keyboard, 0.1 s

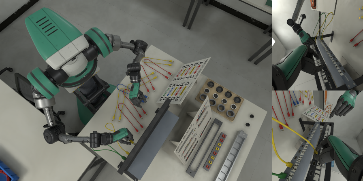R -34 1026 85, 62 65 -43, 58 -2 81, 3, tips 15 33 124, 16 58 125, 7 45 63, -10 43 56, -22 42 51. L 34 991 298, 63 58 -52, 64 0 77, 15, tips 15 -25 125, 15 -68 126, 7 -44 75, -10 -41 66, -21 -40 59. Base. Camera 1310, 0 93 36, 100 0 0

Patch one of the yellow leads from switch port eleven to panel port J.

R> d2 s2 x3 L> x1
